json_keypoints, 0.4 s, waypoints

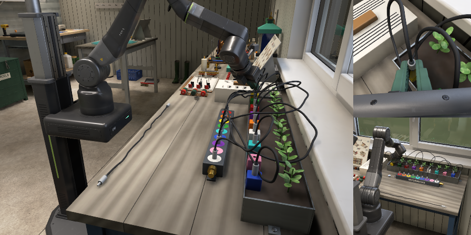R 723 131 972, 42 57 -71, 80 -60 0, 11. Base. Camera 678 -957 1278, -24 89 -39, 97 25 -1
{"arm": {"points": [672.6, 63.6, 1057.0, 710.8, 140.9, 972.1, 735.8, 122.0, 972.0]}, "base": [0.0, 0.0, 0.000]}

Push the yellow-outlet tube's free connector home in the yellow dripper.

{"arm": {"points": [665.5, 71.1, 1055.5, 708.1, 145.0, 970.6, 724.4, 132.8, 970.5]}}
